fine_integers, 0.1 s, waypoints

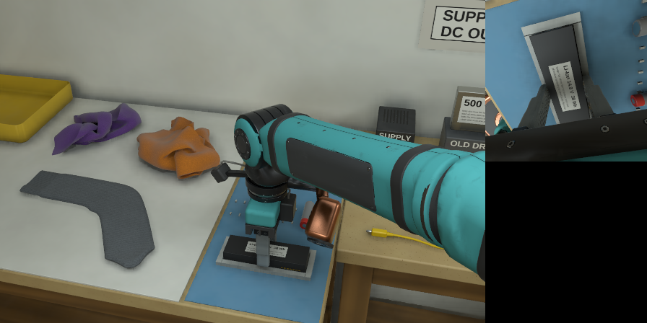R 604 -257 26, 0 0 -100, 36 -93 0, 46. Camera 206 343 684, 50 -67 -55, -81 -59 -2
60442,-25659,2606,-30838,-5819,-30,4565

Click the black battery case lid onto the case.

60544,-25662,3138,-30863,-5933,70,3572
